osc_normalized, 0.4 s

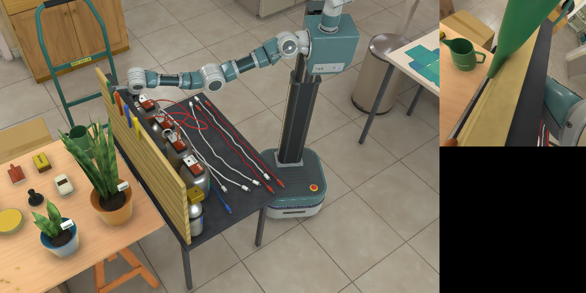R 156 -848 997, 21 0 -98, -88 -43 -19, 23, tips 16 29 124, 23 67 125, 6 65 125, -10 40 65, -21 39 59. Base. Camera 1501 -564 2334, -64 5 -77, 7 100 1

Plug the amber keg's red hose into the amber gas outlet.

[-0.058, 0.081, 0.094, 0.000, 0.000, 0.000, 0.52, -0.004, -0.046, 0.013, 0.000, 0.006, -0.001, -0.002, 0.018, 0.007, 0.000, 0.002, 0.001, -0.001, 0.005, -0.002, 0.000, 0.000, 0.000]
